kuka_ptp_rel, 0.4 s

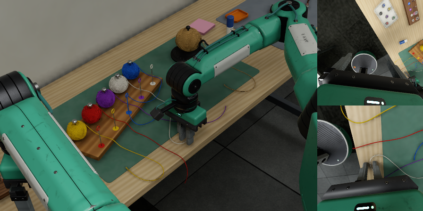R joints 108 91 -112 131 87 -87 -7, 381 -431 814, -1 0 -100, 73 -68 -1, 17. L joints 122 5 -103 59 -58 98 -127, 649 -17 1111, 0 0 -100, 0 -100 0, 110. Torso joints 488. Camera 395 514 1763, 4 -75 -66, -100 -1 -5

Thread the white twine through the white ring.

R: PTP_REL {A1 -0.41, A2 -0.08, A3 0.08, A4 -0.13, A5 -0.17, A6 0.27, A7 -0.05}
L: PTP_REL {A1 -0.03, A2 -0.08, A3 -0.01, A4 -0.13, A5 0.00, A6 0.04, A7 -0.05}
